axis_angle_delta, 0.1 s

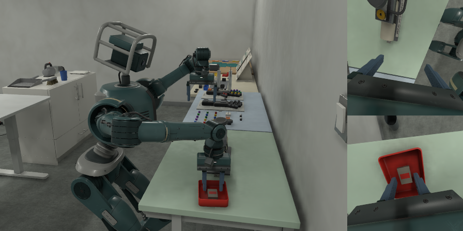R 452 -293 39, 1 -1 -100, -99 -16 -1, 45. L 343 157 238, 0 1 -100, -100 -4 0, 110. Base. Camera 537 -1246 598, -22 93 -30, 97 23 0

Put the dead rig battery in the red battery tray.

right position: -1.1 -0.1 4.2; rotation: 0.04 0.07 -1.00 0.4; gripper: 8.5
left position: 0.0 0.0 0.0; rotation: 0.31 0.85 0.43 0.1
base: 0.0 0.0 0.0
